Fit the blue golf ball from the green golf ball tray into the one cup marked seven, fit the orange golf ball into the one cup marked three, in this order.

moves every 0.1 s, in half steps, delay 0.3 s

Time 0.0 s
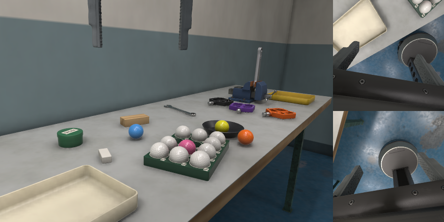C514 R608510377500600500600500509110e667423366 L491501345500600500600500509110e483420284

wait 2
L492502501503498500500
L479504504507494501500
L466508504513490500500
L455512506517486501500
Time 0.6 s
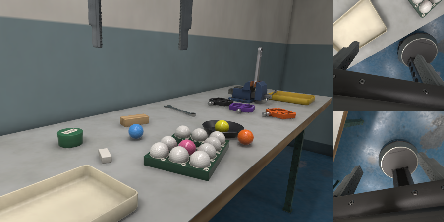C514 R608510377500600500600500509110e667423366 L491500345500600500600500509110e483420284

L445520508520484500500
L437528512523482500500
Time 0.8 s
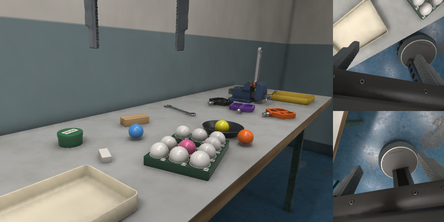C514 R608510377500600500600500509110e667423366 L489501345500600503599500511110e482421283

L437538517526480500500
L437548522526480500500
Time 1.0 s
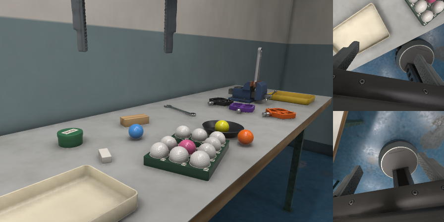C514 R608510377500600500600500509110e667423366 L485502346500600509599499516110e479426279

L442558529523480500500e468606480
L452566539520480500500e472610496
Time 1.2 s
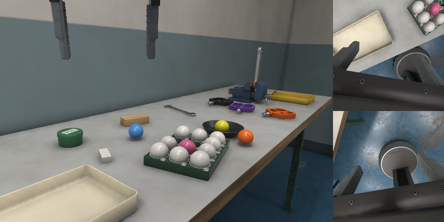C514 R608510377500600500600500509110e667423366 L478505347499599517597497523110e475433274

L467574553520482500500e479616514
L481574566519486502500e484616533
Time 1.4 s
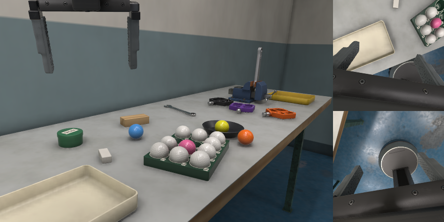C514 R608510377500600500600500509110e667423366 L471510349498596526595494529110e471443270

L499570580515490504500e492616552
L513564591514494505500e502600570
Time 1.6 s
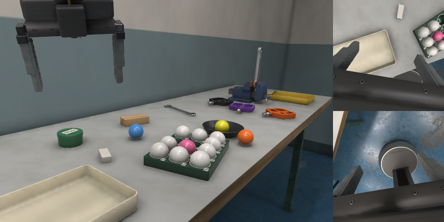C514 R608510377500600500600500509110e667423366 L465517353497594533593491536110e468455270

L527552602512498507500e510584581
L539538606510500510500e518576590
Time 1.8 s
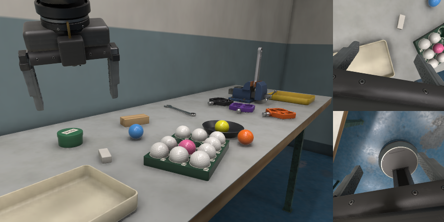C514 R608510377500600500600500509110e667423365 L463525360495592540591488540110e467467273

L547520605509502512500e523554591
L551508603510506513500e527536592
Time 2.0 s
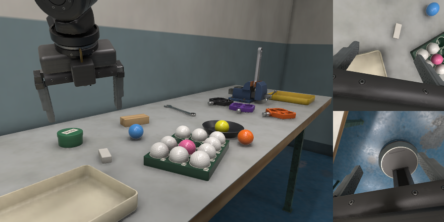C514 R607510377500600500600500509110e667423366 L464532369493590544590487541110e467478280

L550496595509506515500e529526586
L547488582507506513500e528516575
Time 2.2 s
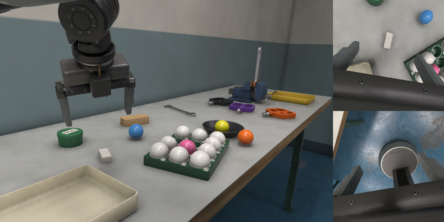C514 R607510377500600500600500509110e667423365 L468537380490588547591489541110e469487290

L543482569507506513500e525506562
L535482553506504512500e522502550
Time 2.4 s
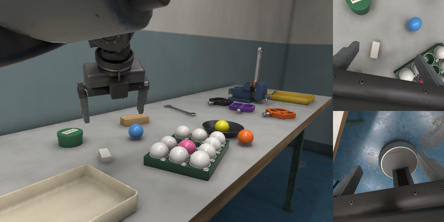C514 R608510377500600500600500509110e667423366 L473538392487586550592491539110e471491300

L526484538504502508500e516502535
L514492521502502504500e508498519
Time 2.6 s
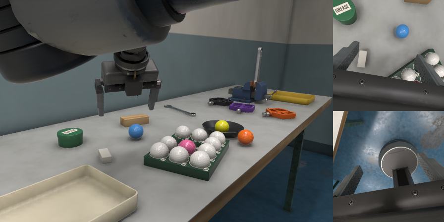C514 R608510377500600500600500509110e667423365 L478537401484584552593495536110e475493309

hold
L502498501
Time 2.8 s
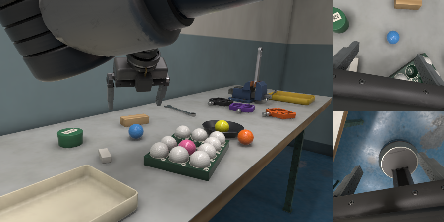C514 R608510377500600500600500509110e667423366 L482535407481582554594498535110e477493314

hold
hold
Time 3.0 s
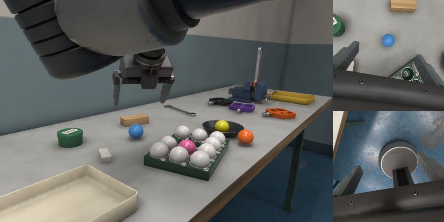C514 R608510377500600500600500509110e667423366 L484534410480581555594500534110e478493317

L498510506500500500460
L496522512e500500500
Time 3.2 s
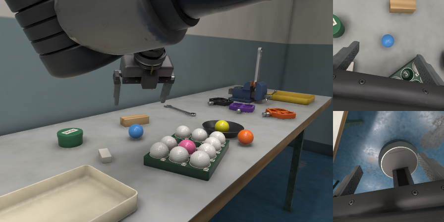C514 R608510377500600500600500509110e667423366 L484534410480581555594500534110e478493317

L494540524e504504505
L491552531502502501500
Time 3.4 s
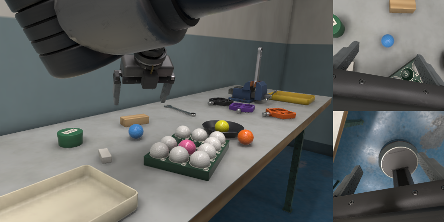C514 R608510377500600500600500509110e667423366 L484534410480581555594500534110e478493317

L491562534
L491560531
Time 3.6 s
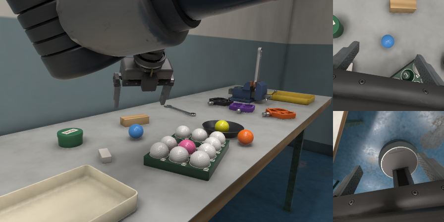C514 R608510377500600500600500509110e667423366 L484537411480581555594500534110e478493317

L493554525
L494548518
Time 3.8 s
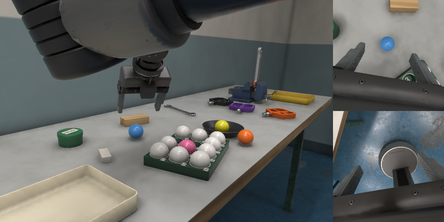C514 R608510377500600500600500509110e667423366 L483542415481581555594500533082e479494318

L496540515
L496530512
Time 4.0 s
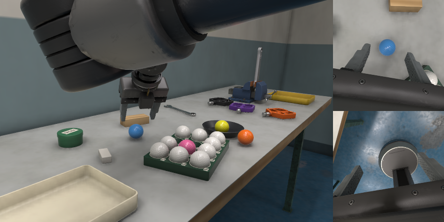C514 R608510377500600500600500509110e667423366 L481549418481581555594500533070e481498320

L497518508502502501500
L499512504500502500460
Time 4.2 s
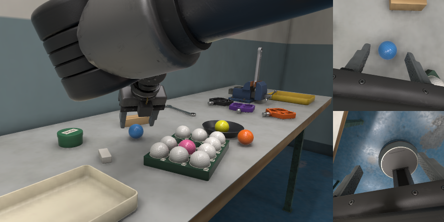C514 R608510377500600500600500509110e667423366 L481554420481581555594500533070e482500321

L499506502500498500500
L500502500500496500500
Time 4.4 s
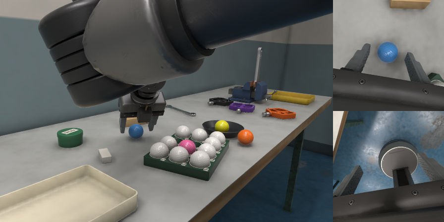C514 R608510377500600500600500509110e667423366 L480558422481581555594500533070e483502322

hold
L500498500500498500500
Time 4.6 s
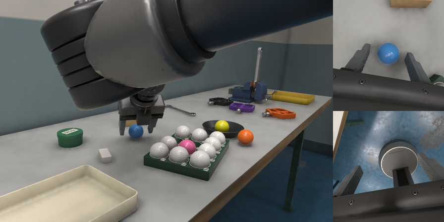C514 R608510377500600500600500509110e667423366 L480559422481581556595500532070e484502322

hold
hold
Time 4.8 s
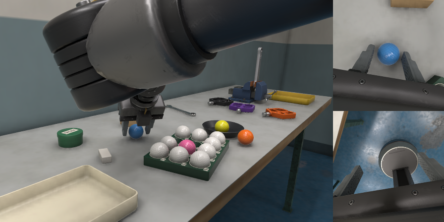C514 R608510377500600500600500509110e667423366 L480559422480581555594500533048e484502322

hold
hold
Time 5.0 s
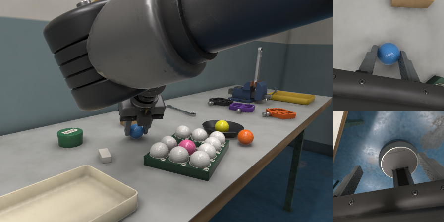C514 R608510377500600500600500509110e667423366 L480559422480581555594500534041e484502322

L501484498
L501464498
L505440496492500497500
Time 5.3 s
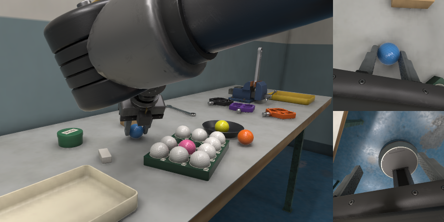C514 R608510377500600500600500509110e667423366 L480559422480581555594500534041e484502322

L516426492484500495500
L542436479475500490500
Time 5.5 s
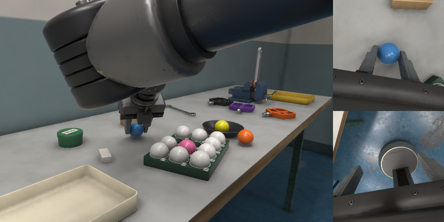C514 R608510377500600500600500509110e667423366 L480557422480581555594500534041e484502322

L567458466469500488500e521434554
L578478462467502490500e516410548
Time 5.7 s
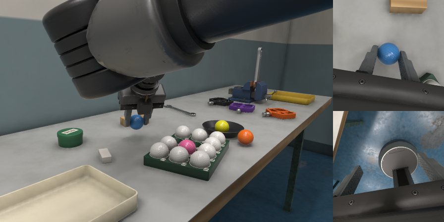C514 R607510377500600500600500509110e667423366 L480550422481583553594500534041e484499324

L572492460469500491500e515406539
L573500458469500488500e520414536
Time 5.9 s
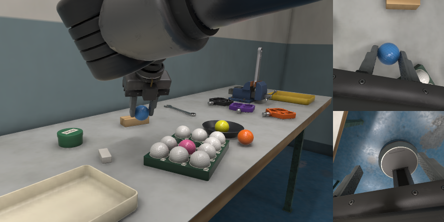C514 R608510377500600500600500509110e667423366 L486544419485588544594499534041e486495329

Re500500500 L581502454467500487500e529426538
Re502500501 L582502453467500487500e536436538
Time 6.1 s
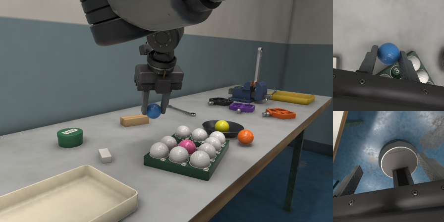C514 R608510377500600500600500509110e667423366 L494543415488593534594500533041e487486333

L577502456469500488500e539448538
L563500465473500492500e537464534
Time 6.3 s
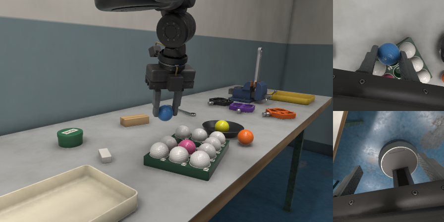C514 R608510377500600500600500509110e667423365 L502543411492597524594500534041e489476337

L544500476482500494500e527478524
L525502484488500496500e514484511
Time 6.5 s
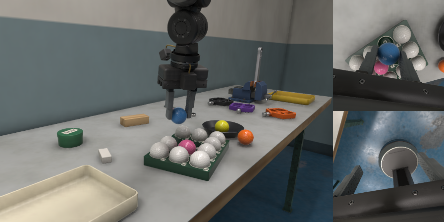C514 R608510377500600500600500509110e667423366 L511543406496599512594500534041e492470341

L511500493e506494505
hold
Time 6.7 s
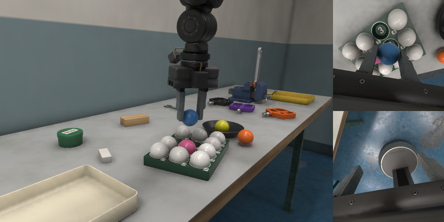C514 R608510377500600500600500509110e667423366 L518543402499600503594500534041e497465345

hold
hold
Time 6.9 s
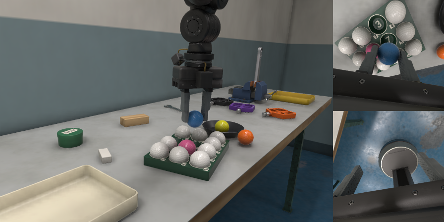C514 R608510377500600500600500509110e667423366 L519544401500600500594500534041e498464346

L500514500e500500500
L500530500e502500501
L500544500e502502501
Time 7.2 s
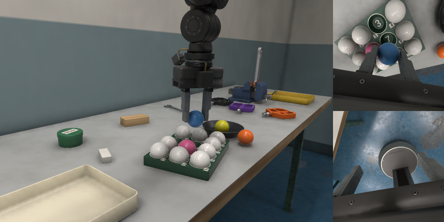C514 R608510377500600500600500509110e667423366 L519543401500600500594500534041e498464346

L500548500e502510504
L500544500500498500500e504510505
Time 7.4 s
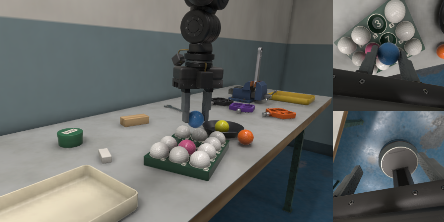C514 R608510377500600500600500509110e667423366 L519545401500600500594500534041e498464346

L500536500e508500506
L501526498
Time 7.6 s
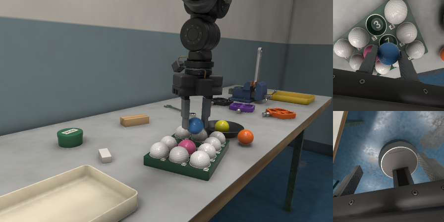C514 R608510377500600500600500509110e667424365 L519549401500600500594500534041e499464347

L502512501
L500506500
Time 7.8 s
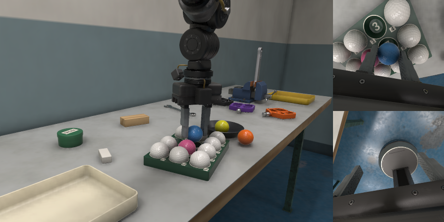C514 R608509377500600500600500509110e667423366 L519554401500600500594500534041e499465348

L500504500500500500514
L500502500500500500509
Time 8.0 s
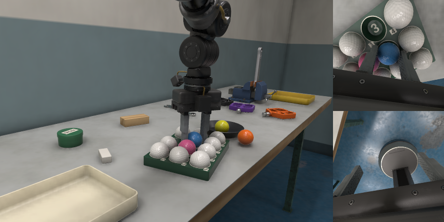C514 R608510377500600500600500509110e667424366 L519558401500600500594500534041e500466348

hold
hold
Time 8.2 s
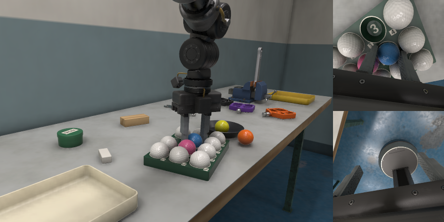C514 R608510377500600500600500509110e667423365 L519558401500600500594500534041e500466348

hold
hold
